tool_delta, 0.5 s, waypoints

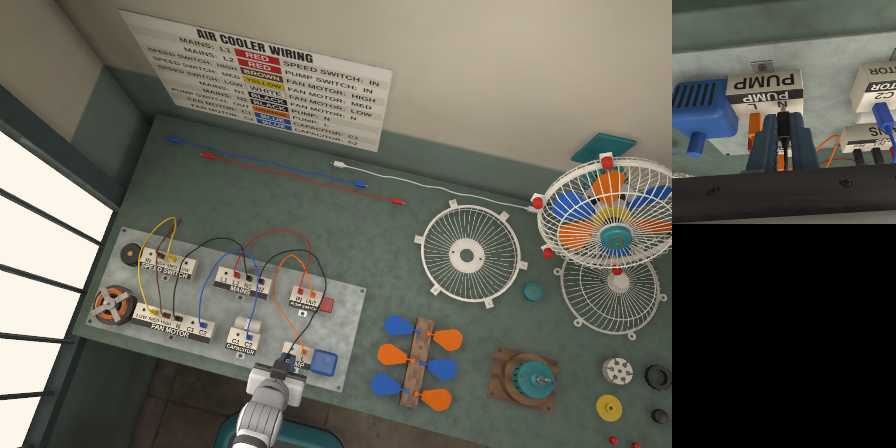R -107 1189 17, 14 85 52, -97 0 25, 11. Base. Camera 1255, 0 96 27, 100 0 0

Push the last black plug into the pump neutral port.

R489500515500500500489 B500500500
